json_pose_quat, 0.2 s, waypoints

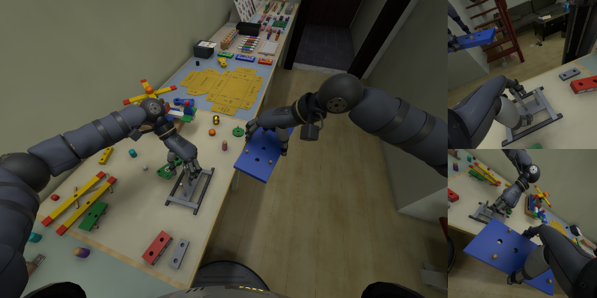R 460 -120 222, -1 0 -100, 52 85 0, 92, tips 15 -7 124, 23 99 125, 7 100 125, -10 43 56, -22 42 51. L 434 136 97, -31 12 -94, 33 95 1, 46, tips 15 -17 124, 24 -77 125, 6 -78 125, -10 -41 66, -22 -39 59. Base. Head 0 52. Camera 126 0 621, 62 0 -78, 0 -100 0
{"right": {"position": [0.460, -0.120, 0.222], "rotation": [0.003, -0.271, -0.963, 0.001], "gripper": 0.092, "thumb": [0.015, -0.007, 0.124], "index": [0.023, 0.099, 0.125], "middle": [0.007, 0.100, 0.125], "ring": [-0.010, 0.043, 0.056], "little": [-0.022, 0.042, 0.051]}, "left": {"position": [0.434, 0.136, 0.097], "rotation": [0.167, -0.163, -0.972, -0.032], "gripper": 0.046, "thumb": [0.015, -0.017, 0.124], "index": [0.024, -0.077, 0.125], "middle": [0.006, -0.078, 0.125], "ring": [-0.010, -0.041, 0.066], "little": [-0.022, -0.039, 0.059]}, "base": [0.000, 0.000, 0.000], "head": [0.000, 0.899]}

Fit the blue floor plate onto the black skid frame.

{"right": {"position": [0.460, -0.120, 0.223], "gripper": 0.076, "thumb": [0.016, 0.012, 0.126], "index": [0.022, 0.085, 0.127], "middle": [0.007, 0.094, 0.125], "little": [-0.021, 0.041, 0.052]}, "left": {"position": [0.434, 0.136, 0.111], "middle": [0.006, -0.078, 0.126], "ring": [-0.010, -0.041, 0.065]}, "head": [-0.002, 0.896]}
